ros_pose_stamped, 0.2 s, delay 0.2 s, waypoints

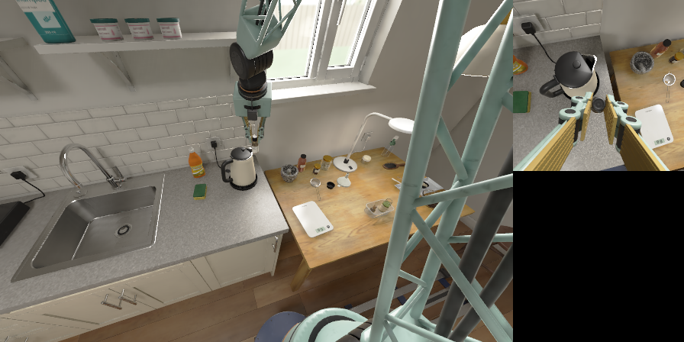R 704 217 1299, 36 -2 -93, -5 -100 0, 22. Base. Camera 62 210 1704, 73 0 -69, 0 -100 0
pose: {position: {x: 0.7043, y: 0.2173, z: 1.2994}, orientation: {x: 0.983, y: -0.026, z: 0.182, w: 0.004}}
gripper: {position: 0.0216}
base: {forward: 0.0000, left: 0.0000, turn_left: 0.000}

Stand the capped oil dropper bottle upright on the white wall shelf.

pose: {position: {x: 0.7131, y: 0.2004, z: 1.3319}, orientation: {x: 0.983, y: -0.021, z: 0.183, w: 0.005}}
gripper: {position: 0.0003}
base: {forward: -0.0002, left: 0.0001, turn_left: 0.000}
